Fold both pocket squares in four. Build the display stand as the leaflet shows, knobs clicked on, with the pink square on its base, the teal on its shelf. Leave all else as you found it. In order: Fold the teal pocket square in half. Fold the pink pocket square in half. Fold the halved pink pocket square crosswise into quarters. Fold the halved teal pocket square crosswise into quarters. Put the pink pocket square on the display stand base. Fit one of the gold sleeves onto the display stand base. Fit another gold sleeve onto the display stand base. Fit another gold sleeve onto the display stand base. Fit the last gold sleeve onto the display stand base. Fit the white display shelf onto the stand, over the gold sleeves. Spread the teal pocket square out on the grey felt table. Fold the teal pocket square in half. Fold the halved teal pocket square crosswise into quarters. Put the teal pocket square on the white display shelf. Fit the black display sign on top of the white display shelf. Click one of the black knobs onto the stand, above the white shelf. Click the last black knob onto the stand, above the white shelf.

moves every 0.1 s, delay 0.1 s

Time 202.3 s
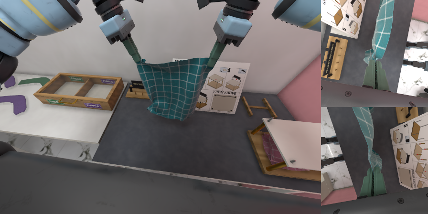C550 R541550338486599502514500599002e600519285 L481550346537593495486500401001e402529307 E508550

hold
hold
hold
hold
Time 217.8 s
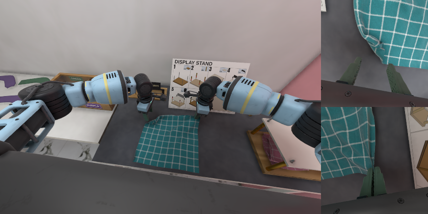C550 R550632343497600500517500599002e601560286 L485631346503600499469500405055e415564310 E508550

L514498501500504500500
L508499501500502500500
hold
L500500500
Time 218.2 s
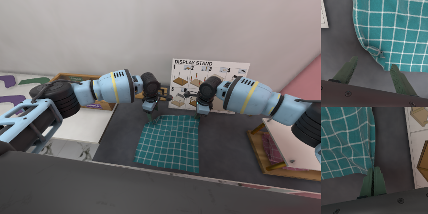C550 R550632343497600500517500599002e601560286 L491630346503600498463500407070e421564312 E508550

hold
R500501500
R501507503
R501513506500499499500
R500517507500498499500
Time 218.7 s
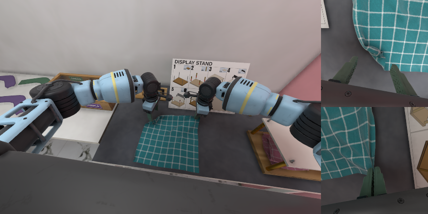C550 R551634343497600500517501599002e601561286 L491630346503600499463500407070e421564312 E508550

R499518508
R500517507501499499500
R501514506501498499522 L500500499
R501508503 L498501494
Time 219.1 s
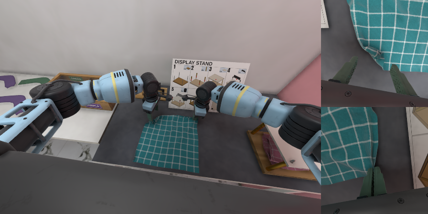C550 R551641346498600500514500599003e596565287 L491630346503600498463500407070e421564312 E508550

R500503501500500500500 L496502488500499500497
L493503480500497500500
R500498500 L491503475500497501500
R500490499 L491503472500497501500e484499496
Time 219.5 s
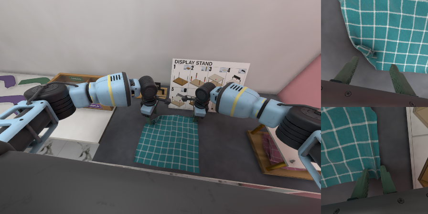C550 R551643347498600500514500599024e595566288 L489631340503600499465500406067e417565311 E508550

R500480497500500500506 L491503472500496500497
R498478484 L491503473500496500500
R495480469500500499505e522487492 L491504472499497501500
R493487458e523490489 L491504472499497501500
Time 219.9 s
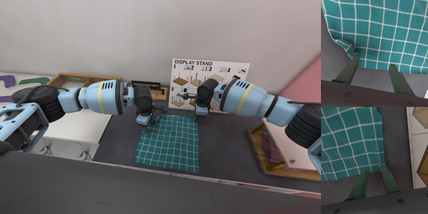C550 R550635342499600501514500599035e599562286 L485632328503600500471501404064e410565308 E508550

R493493454500500499505e521495488 L491503472500497501496
R493498453e518499488 L491503472500497500500
R493501453499500499504e515501489 L491504472500496500500
R493502453e513502490 L491503473500496501500
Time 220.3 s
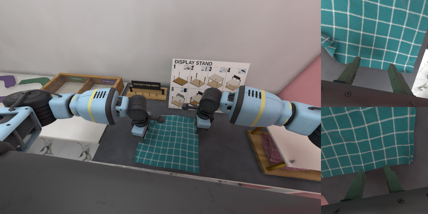C550 R547632322500600501514499599044e609560282 L480634315502600500475500403060e404567306 E508550

R493504453499500500504e511504490 L491503473499497501497
R493505453 L490503473499497501500
R493506453500500500504 L491503473500497501500
R492507453 L491504472500496501500
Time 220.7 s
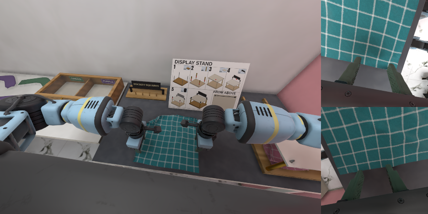C550 R543634301500600500514500599052e614561277 L476635304501600500481500402057e400569303 E508550

R493506456 L491503474500496500497
R494505464 L493503478
R496504474 L495502484500498501500
R498502486e499501501 L497501492
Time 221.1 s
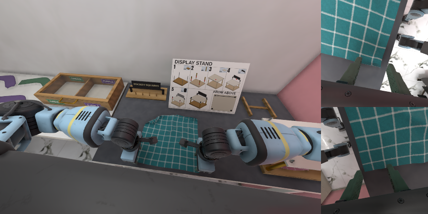C550 R540637284500600500514500599052e615566274 L473637293501600500485501401054e396572300 E508550

R499501496500500500503
hold
hold
hold
hold
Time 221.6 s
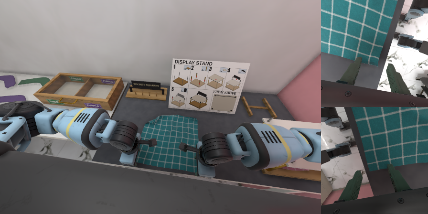C550 R540637281500600501514500599055e615566274 L472637292500600500486500401054e396572299 E508550

R500504499499500500477 L501505500500500500478
R500513498 L501514500
R499518498 L500518500
R499517499 L500517501
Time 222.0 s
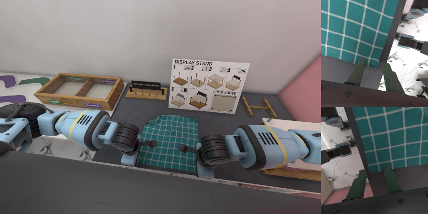C550 R540641281500600500514500599032e615568274 L473641292500600500486500401032e396574299 E508550

R500514499 L500514501
R500511499 L500511500
R500507500 L500507499
R500504500 L500504500
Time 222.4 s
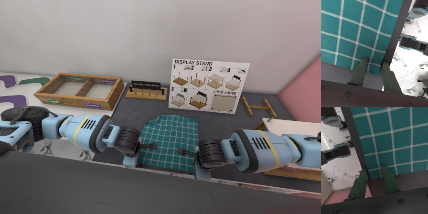C550 R540646280500600500514500599032e614572273 L473646292500600501486501401032e397577298 E508550

L500505500
hold
R500502500500500500500
hold
hold
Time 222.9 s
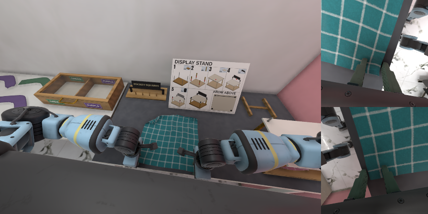C550 R540647280500600500514500599032e614572273 L473646292500600501486501401032e397577298 E508550

R501502501499500500494 L500504500499500499494
R501502503 L500503502
R501502503500500500491 L500502502498500500492
R501502504500500500500 L500502503
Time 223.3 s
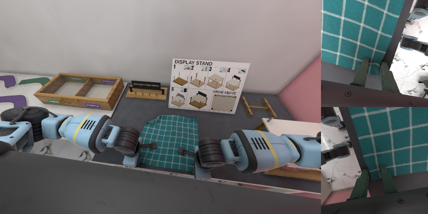C550 R540647281500600500514500599026e614572273 L473646293500600501486502401026e397577298 E508550

R501502503499500500490 L500502503499500500490
R501502504500500500491 L500502504500500500491
R500502503499500500497 L500502503499500500497
R501502504 L500502504
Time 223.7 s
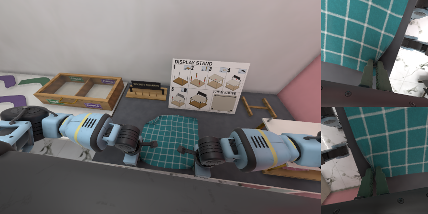C550 R540647282500600500513500599009e614572273 L473646294500600501486501401009e397576298 E508550

R501502504 L500502505
R501502506 L500502506
hold
L500503503
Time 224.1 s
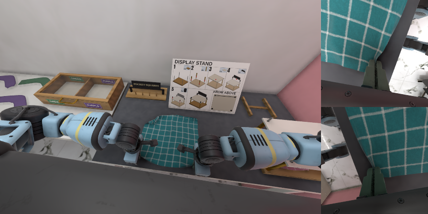C550 R540647284500600500513500599002e613571274 L473646295500600500486500401002e397576299 E508550

R500503502 L500502502
hold
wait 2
R500492503 L500492501
R500480503 L500480501
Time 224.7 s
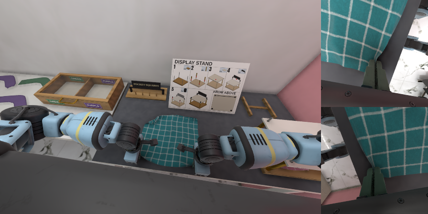C550 R540646284500600499513500599002e613571274 L473646296500600500486500401002e397576299 E508550

R500465502 L500465501
R500455501 L499456499
R500451502 L499452498
R499452502500500500500e503472505 L499452498
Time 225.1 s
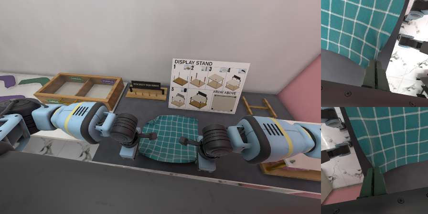C550 R540630285500600500514500599002e615564275 L473629296500600500486500401002e396570300 E508550

R499452501e502470505 L499452499
R499452499499500500500e502471504 L499452499499500501500
R500452498498500501500 L499452498498500501500
R500451498498500500500 L500452497497500500500
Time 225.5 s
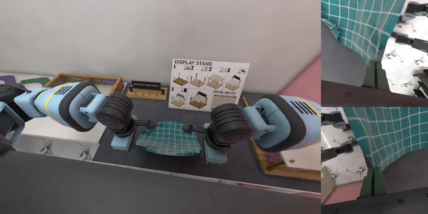C550 R540609285500600499514501599002e616552277 L473608295500600500486500401002e395560303 E508550

R500452497497500500500 L500453497497500500500e502471506
R499452497 L499453498498500501500
R500452497497500500500 L499452498498500501500
R500452497497500500500e499469498 L500452497497500500500
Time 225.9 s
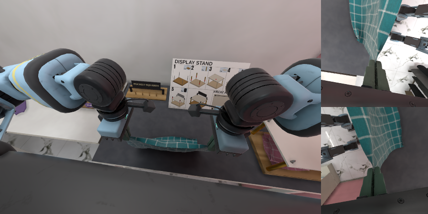C550 R539586284499600496514504599002e616540277 L472586293499600496486496401002e396547305 E508550

R500452497497500500500e497470498 L500452497497500500500e503466499
R499454497 L500455498497500501500e501461497
R499467498498500500500 L500468498
R500481499 L500481499
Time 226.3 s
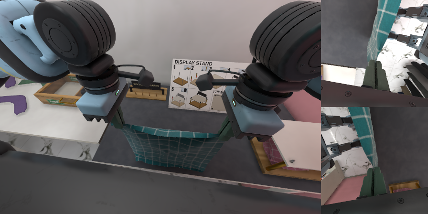C550 R539566283499600493514507599002e615528277 L472566292499600492486492401002e398532306 E508550

R500492500 L500492500
hold
hold
hold
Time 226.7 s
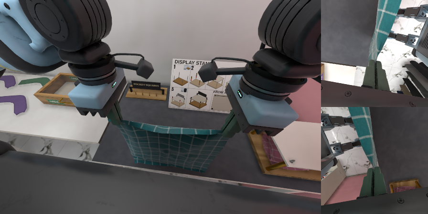C550 R539563283499600492514508599002e614525277 L472563292499600492486492401002e398529305 E508550

hold
hold
hold
hold
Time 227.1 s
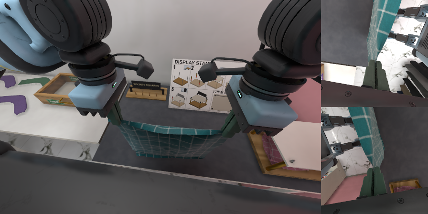C550 R539563283499600492514508599002e614525277 L472563292499600492486492401002e398529305 E508550

hold
hold
hold
hold
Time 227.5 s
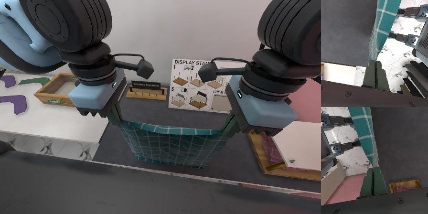C550 R539563283499600492514508599002e614525277 L472563292499600492486492401002e398529305 E508550

hold
hold
hold
hold
